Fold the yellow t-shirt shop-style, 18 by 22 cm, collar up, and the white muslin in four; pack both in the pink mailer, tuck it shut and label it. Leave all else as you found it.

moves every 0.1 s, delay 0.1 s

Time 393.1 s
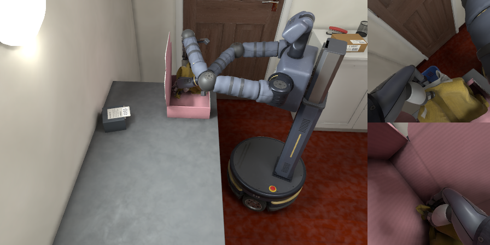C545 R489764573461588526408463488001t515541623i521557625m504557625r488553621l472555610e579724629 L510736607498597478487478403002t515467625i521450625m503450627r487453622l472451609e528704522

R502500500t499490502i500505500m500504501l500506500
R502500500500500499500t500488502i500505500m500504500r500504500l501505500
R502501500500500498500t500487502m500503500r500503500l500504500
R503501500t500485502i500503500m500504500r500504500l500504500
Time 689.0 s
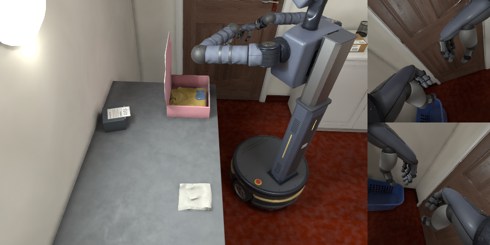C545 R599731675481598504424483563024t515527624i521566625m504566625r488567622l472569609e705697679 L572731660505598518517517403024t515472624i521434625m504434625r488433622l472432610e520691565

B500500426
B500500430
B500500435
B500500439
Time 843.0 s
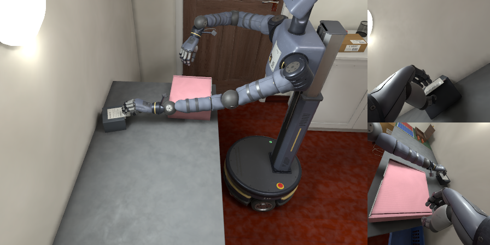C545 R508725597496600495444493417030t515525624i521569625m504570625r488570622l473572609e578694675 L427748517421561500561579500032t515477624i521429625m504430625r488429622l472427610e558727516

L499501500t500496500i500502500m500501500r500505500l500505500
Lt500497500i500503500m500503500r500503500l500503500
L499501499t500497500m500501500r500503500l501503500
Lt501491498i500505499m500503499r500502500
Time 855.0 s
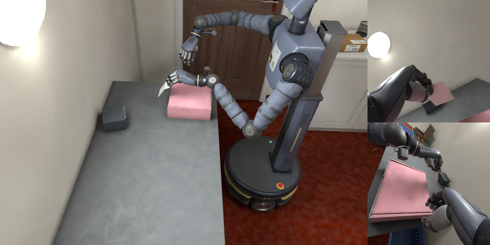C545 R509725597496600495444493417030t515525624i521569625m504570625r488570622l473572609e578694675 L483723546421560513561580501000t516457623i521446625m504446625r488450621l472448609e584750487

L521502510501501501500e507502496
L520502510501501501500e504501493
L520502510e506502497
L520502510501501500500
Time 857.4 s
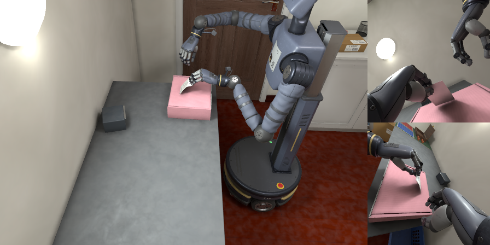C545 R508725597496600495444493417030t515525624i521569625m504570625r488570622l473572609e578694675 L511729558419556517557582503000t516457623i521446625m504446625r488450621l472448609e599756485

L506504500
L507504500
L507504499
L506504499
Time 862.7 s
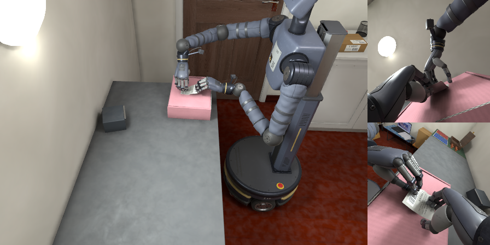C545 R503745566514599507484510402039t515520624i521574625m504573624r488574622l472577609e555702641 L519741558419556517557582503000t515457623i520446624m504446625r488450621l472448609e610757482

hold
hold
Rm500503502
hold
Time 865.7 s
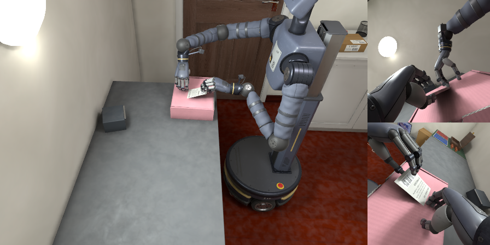C545 R504744566514599507484509402040t515520624i521574625m504576625r487575622l472577609e555702641 L528735547422560516561579499024t515474624i521435625m504435625r487434622l472432609e613755471

R499506501 L496493486499501498500
L496493486498501498500t500502500i500499500r500498500l500499500
Rm499504502 L496493486498501498500l500499500
L496494486499501498500t500502500i500498500m500499500r500498500l500499500
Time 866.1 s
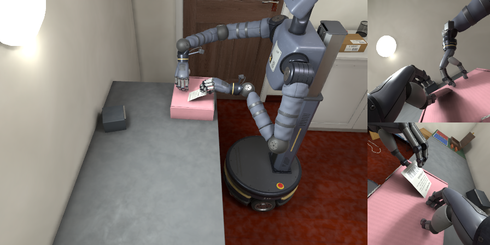C545 R504744566514599507484509402040t515520624i521574625m504575626r487575622l472577609e555702641 L526731541424563516563578496027t515475624i521433625m504433625r487433622l472430609e611752465

L496494486499500498500l500499500
Rm499504502 L496494486498500498500t500502500i500498500m500498500r500499500l500498500
L495494486498501498500e492488483
Rm500503502 L495495485499501498500m500498500r500499500e493487481
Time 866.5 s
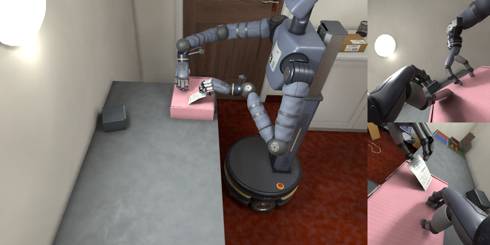C545 R504744566514599507484509402040t515520624i521574625m504575626r487575622l472577609e555702641 L525729535426565515565576494030t515476624i521431625m504432625r487431622l472429609e609749459

L495495485499500498500l500499500e495488483
L495496486499500498500t500501500i500499500r500498500l500499500
Rm499504501 L494496486499501498500
L494496486499501498500t500502500i500498500m500499500l500499500
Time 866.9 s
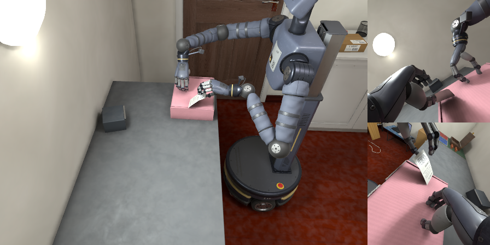C545 R504744566514599507484509402039t515520624i521574625m504574626r487575622l472577609e555702641 L524726528428568515567574492033t515477624i521430625m504430625r487429622l472427609e607743451

Rm499503501 L493496486498501498500l500499500
L493496487m500499500r500499499l500498500
L493496487499500499500l500499500
L492497487499500498500t501501501i500499500m500499500r500499500l500499500
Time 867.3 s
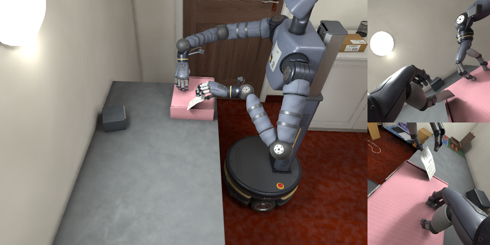C545 R504744566514599507484509402039t515520624i521574625m504575625r487575622l472577609e555702641 L521725522430570515569572490036t515479624i521428625m504429625r487428622l472426609e606737444

L492497487
L492498488499501499500m500499500r500499500l500499500
L493498488499501499500
L493497488499500498500t500501500i499499500m500499500r500499500l500499500
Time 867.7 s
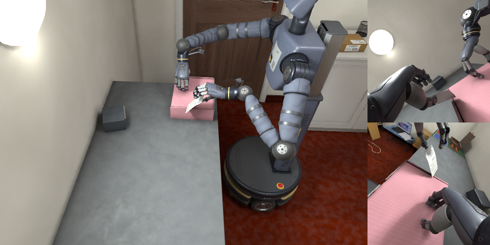C545 R504744566514599507484509402040t515520624i521574625m504575625r487575622l472577609e555702641 L518723516431571514570570488038t515480625i522427625m504428625r487427622l472425609e606731439

R499506502 L492498489499500498500t500501499
Rm500502502 L492498489i500499500m500499500r500499500l500499500
L493498489499501499500
L493499490t499501500i500499500m500499500r500499500l500499500
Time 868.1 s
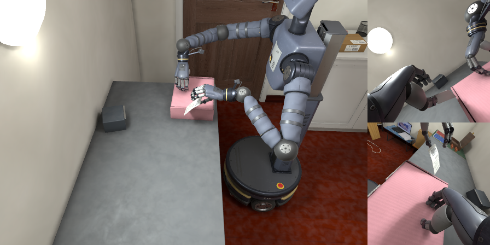C545 R504744566514599507484509402039t515520624i521574625m504575625r487575622l472577609e555702641 L516722511433573514572569487039t515481624i521427625m504427626r487426622l472424609e606726434

L493498491499500499500
L494499491499500499500e499487492
L496499495
Rm499503502
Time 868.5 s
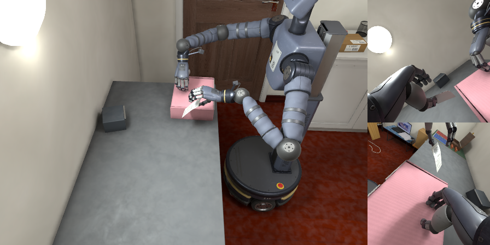C545 R504744566514599507484509402039t515520624i521574625m504574625r487575622l472577609e555702641 L513721507434574513573567486041t515482624i521426625m504426626r487425622l472424609e606720430

Lt500499500
hold
hold
hold
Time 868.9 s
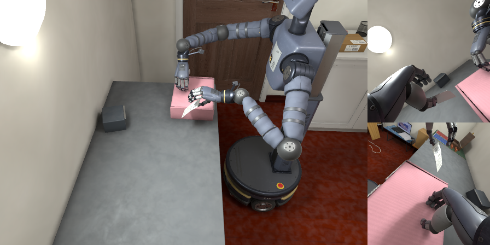C545 R504744566514599507484509402039t515520624i521574625m504574625r487575622l472577609e555702641 L513721506434574513573567486041t515481624i521426625m504426626r487425622l472424609e606719430

L498501500t500499500
L498502500
hold
hold
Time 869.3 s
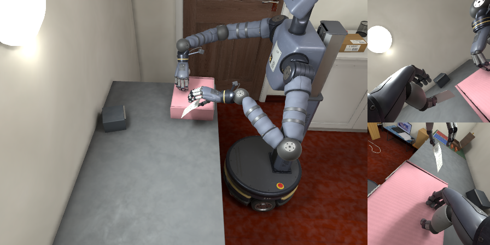C545 R504744566514599507484509402039t515520624i521574625m504574625r487575622l472577609e555702641 L513721506434574513573567486040t515481624i521426625m504426626r487425622l472424609e606720430

hold
R500501503 L499497504
R500495504m499503502 L499493507t500499500i500501500m500501500r500503500l500503500
R499491505 L499492510501499500500r500501500l500501500
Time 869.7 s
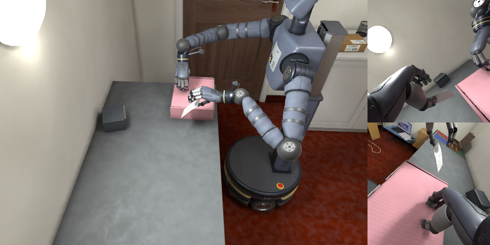C545 R504744566514599507484509402040t515520624i521574625m504575626r487575622l472577609e555702641 L513721507434574513573567486040t515480624i521426625m504426626r487425622l472424609e605720430

R500487506m500499499 L500493511r500502500l500502500
R502489510m501498498 L501494512t500499500i500501500r500499500l500499500
R502492514m501498498 L501495513501499500500r500502500l500502500
R502495516500501499500 L501496515t500495499i500503499m500502499r500505500l500505500
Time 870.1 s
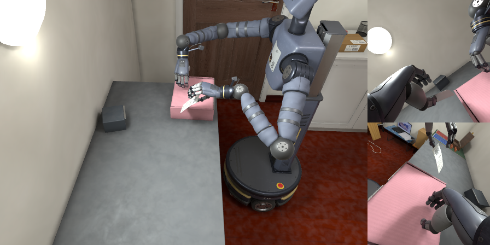C545 R504740569514599508484510402040t515520624i521574625m504576626r487575622l472577609e555700643 L513718511434574513573567487038t515480624i521427625m504427626r487427622l472425609e600724434

R501496516m500499500 L500497515501499501500t501491498i500505499m500503499
R501496517 L500498515t501487497i500507499m500504499
R502496517501500500500 L501499515501499500500t500493499i500503500m500502500
R503496516 L501499516501499500500t500495499i500502500
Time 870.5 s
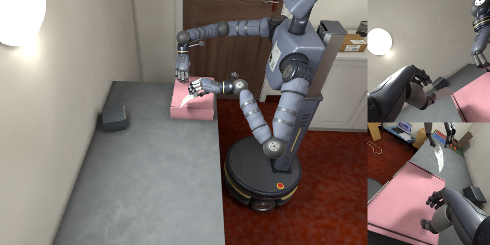C545 R504738577515599508483510402039t515520624i521574625m504574625r487575622l472577609e557699648 L513717518433573513572568489025t516471623i521432625m504430625r487432622l472430609e595730441

R502496515 L501500516501499501500t499508502i500497501m500499501r500499500l500499500
R502497516 L501501516501499501500t499510503m500500501r500498500l500498500
R502497515 L501501517501499500500t499510503i500498501e490509518
R502497514501501499500 L500500517501499500500t500506501m500501500
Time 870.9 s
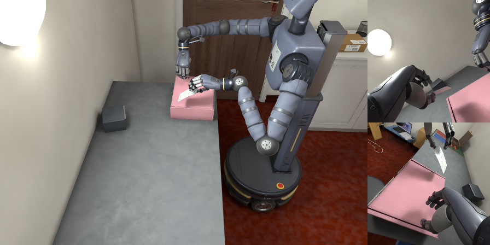C545 R505736584515599509483511402039t515520624i521574625m504574625r487575622l472577609e559699653 L513717525433573513572569491028t515474624i521431625m504430625r487431622l472429609e591736449

R501498512 L500501516501499500500t500499500i500501500r500502500l500502500
R500499507500500500500 L501502516501499500500m500501500r500501500l500501500
L501502517501499501500i500502500r500503500l500503500
L501502517501499501500t501493498i500504499m500502499r500505500l500505500
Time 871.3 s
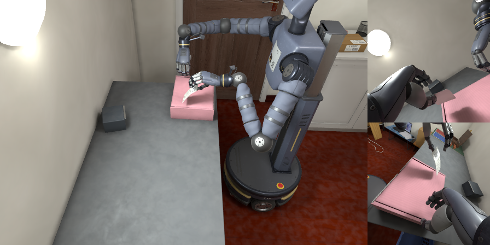C545 R506735589516598509482512402039t515520624i521574625m504574625r487575622l472577609e561698655 L513717532432572513572569494031t515477625i521431626m504431625r487432622l472430609e587740458

L501502516501499500500t500498500i500501500m500501500r500502500l501502500
L500502516501498500500t500495499i500502500m500501500r500504500l501504500
L501502516t500492498i500503499m500502499
L501502516501499501500t501487496i500506498m500503498l500502500e495504515
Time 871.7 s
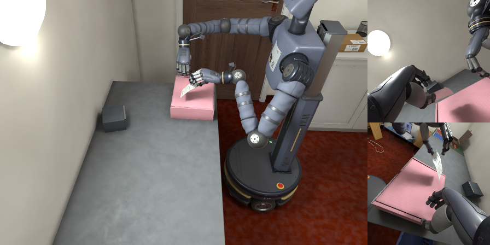C545 R506735589516598509483512402039t515520624i521574625m504574625r487575622l472577609e561698655 L513718539431572513572569496025t515473624i521434625m504432625r487435622l473433609e585744467

L501502515t501493498i500503499m500502499
L500502515501499500500t501493498i500504499m500502500
L500503515501499500500t500499500i500501500m500501500
L501503514501499500500t500497499i500502499
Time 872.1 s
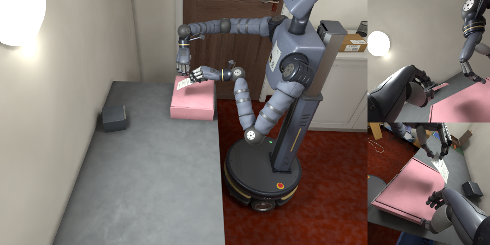C545 R506735589516598509483512402039t515520624i521574625m504574625r487575622l472577609e561698655 L513719546431571513571570498010t516462621i521439624m504435624r487438622l473435609e583746474

L501503513501499500500t500501500i500499500
L501502513t500498500i500501500
L501502513501499501500t500501501i500499501
L501502513501499501500t500498500i500501500
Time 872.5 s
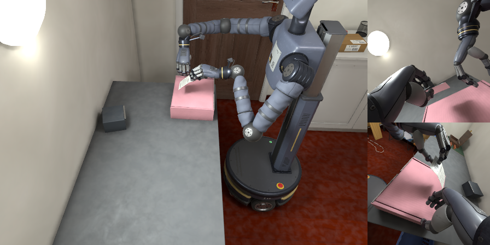C545 R506735589516598509483512402039t515520624i521574625m504574625r487575622l472577609e561698655 L514720552431571513571570500008t516460621i521440623m504436624r487438622l473435609e583748481

L501502511t500498499
L500501506501500500500t500494498i500505499m500504500r500502500l500503500
L500500502t500496499i500504499r500503500
Lr500503500l500503500
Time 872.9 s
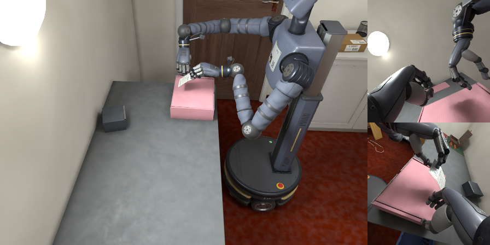C545 R506735589516598509483512402039t515520624i521574625m504574625r487575622l472577609e561698655 L514721557430570513571571502004t516458620i521441623m504436624r487438622l473436609e583749485

Lt499516505i500493502m500498501r500497500l500497500
Lt499519506i500492503
Lt499519504
Lt499511502i500499501
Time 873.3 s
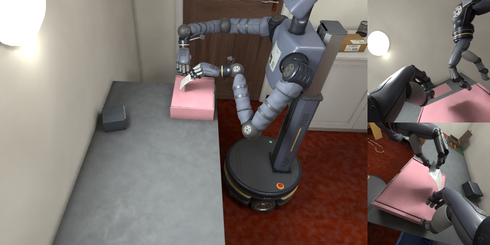C545 R506735589516598509483512402039t515520624i521574625m504574625r487575622l472577609e561698655 L514721557430570513571571502015t515468624i521438625m504437625r487437622l473436609e583749485

L501499499
Lt500501500i500501499
Lt500498499
Lt500496499
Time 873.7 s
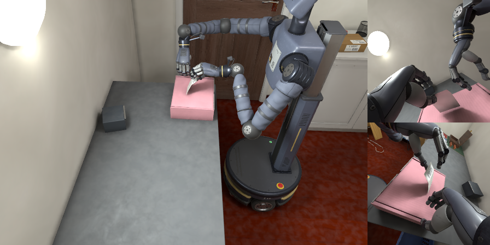C545 R506735589516598509483512402039t515520624i521574625m504574625r487575622l472577609e561698655 L514720557430570513571571502027t514478626i521437626m504437625r487436622l473434609e583749485

Lt500495499
Lt500495499
Lt501495499
Lt501496499
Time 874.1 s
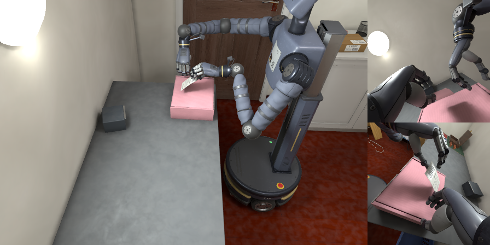C545 R506735589516598509483512402039t515520624i521574625m504574625r487575622l472577609e561698655 L514720557430570513571571502022t515473625i521437625m504437625r487436622l473434609e583749485

Lt500497500
Lt500498500
hold
Lt500499500
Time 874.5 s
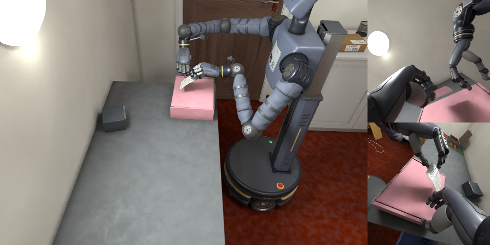C545 R506735589516598509483512402039t515520624i521574625m504574625r487575622l472577609e561698655 L514720557430570513571571502018t515469624i521437625m504437625r487436622l473434609e583749485

hold
hold
hold
Lt500501500
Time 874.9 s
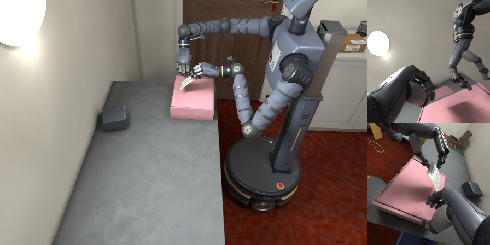C545 R506735589516598509483512402039t515520624i521574625m504574625r487575622l472577609e561698655 L514720557430570513571571502017t515468624i521437625m504437625r487436622l473434609e583749485

hold
L501501500
L502503499500499500500
L503504499
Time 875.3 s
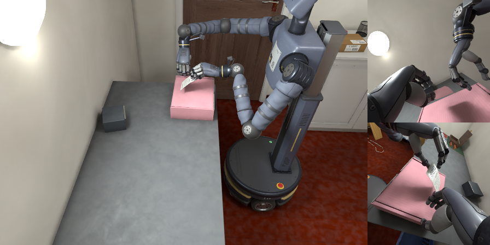C545 R506735589516598509483512402039t515520624i521574625m504574625r487575622l472577609e561698655 L514721557430570513571571502018t515469624i521437625m504437625r487436622l473434609e583749485

L504505499
L504506498501499500500t500501500e503501497
Re500496502 L504506498e503501497
L503506499500499500500e504501498
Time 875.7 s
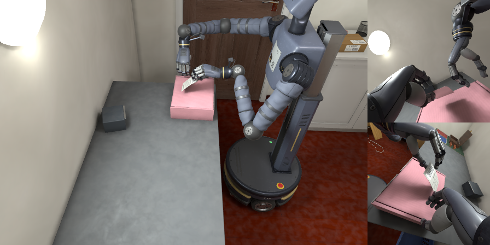C545 R506735589516598509483512402039t515520624i521574625m504574625r487575622l472577609e561698655 L515723556430570513571571503018t515470624i521437625m504437625r487436622l473434609e585750484

L503507500
L502507500
L502508499
L502508499
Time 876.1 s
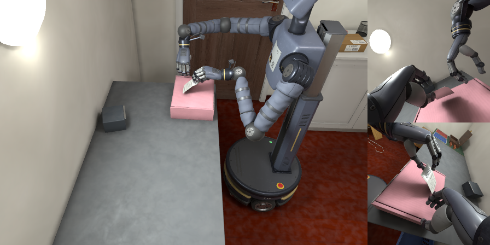C545 R506735589516598509483512402039t515520624i521574625m504574625r487575622l472577609e561697656 L517726556429570512571571504019t515470624i521437625m504437625r487436622l473434609e587751483

L503508499500500499500t500499500
L504507500
L505506500500500498500
L505506500500500497500
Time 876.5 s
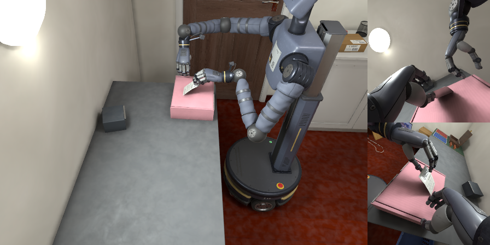C545 R506735589516598509483512402039t515520624i521574625m504574625r487575622l472577609e561697656 L518729556430571512571570504018t515470624i521437625m504437625r487436622l473434609e589751482

L505505500500500496500
L505506499500500496500
L504506499499500495500
L503507499499500495500
